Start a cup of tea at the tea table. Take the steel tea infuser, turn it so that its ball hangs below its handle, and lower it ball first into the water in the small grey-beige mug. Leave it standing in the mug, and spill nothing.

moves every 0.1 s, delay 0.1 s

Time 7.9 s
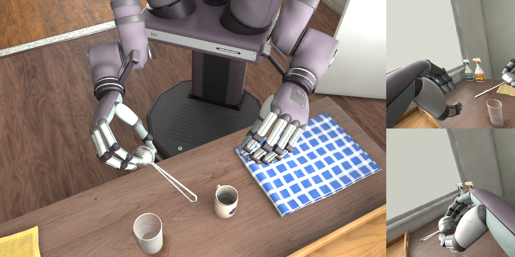C551 R474639345566542438447467422038t515513639i521565641m504566641r488559636l473561621e449562464 L524634345444571458511556582032t515481640i521434640m504435641r488434636l473431621e586549453

R525515502496497479500 L488507492496509494500
R527512502496498482500 L490507494497508495500
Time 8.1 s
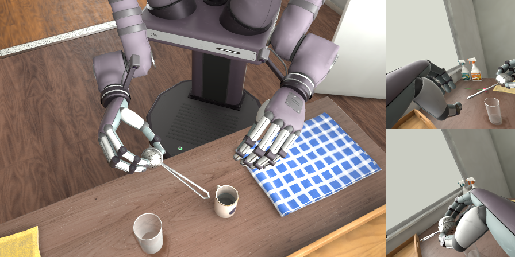C551 R479641345572531438445472421038t515513639i521565641m504566641r488559636l473561621e447566461 L522635344444573461518557580032t515481640i521434640m504435641r488434636l473431621e586551450

R529507502497498487500 L492506496497506496500
R528502502498499491500 L494504497498505497500
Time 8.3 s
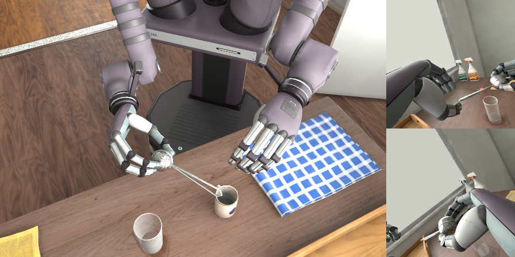C551 R483643345576521439443477421038t515513639i521565641m504566641r488559636l473561621e447570458 L520637342444574462524558578032t515481640i521434640m504435641r488434636l473431621e586553448

R521499502 L496503499
R513498502 L497502499499502499500
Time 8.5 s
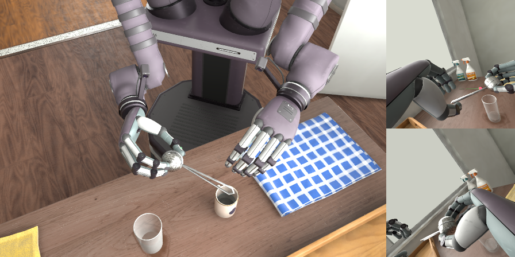C551 R489643345578516439442480421038t515513639i521565641m504566641r488559636l473561621e448572456 L519638342445575463527558576032t515481640i521434640m504435641r488434636l473431621e586554446

hold
R502498501
